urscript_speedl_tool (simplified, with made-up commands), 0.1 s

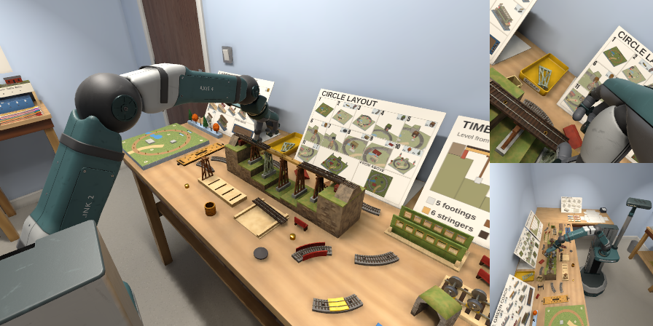R 44 395 811, -9 99 10, 75 0 66, 22, tips 17 21 107, 17 73 108, 7 44 74. Base. Camera 562, -3 51 86, 100 7 0

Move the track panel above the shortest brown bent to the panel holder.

speedl(in_tool([0.127, 0.003, 0.084, 0.00, 0.18, 0.03]), a=5)
rq_move(196)
set_thumb([0.000, 0.000, 0.000])
set_index([0.000, 0.000, 0.000])
set_middle([0.000, 0.000, 0.000])
set_base([0.000, 0.000, 0.00])
